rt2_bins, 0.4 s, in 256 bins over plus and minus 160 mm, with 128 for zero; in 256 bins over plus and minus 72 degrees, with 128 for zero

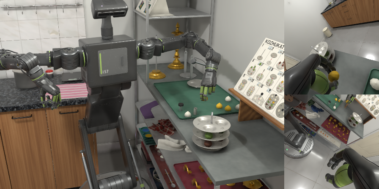R 278 -378 223, -7 -22 -97, 26 94 -23, 18, tips 15 31 124, 23 63 126, 6 63 125, -10 40 66, -21 39 60. L 367 408 154, 1 -3 -100, -71 70 -2, 23, tips 15 -27 124, 24 -65 125, 6 -65 125, -10 -43 56, -22 -42 51. Base. Camera 1650 -538 800, -84 38 -37, 42 91 -1

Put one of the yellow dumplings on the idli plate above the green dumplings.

0 128 128 128 128 128 128 209 128 128 128 128 128 128 128 128 128 128 128 128 128 128 128 195 103 138 129 128 140 234 128 128 128 128 128 128 128 128 128 128 128 128 128 128 128 128 128 128
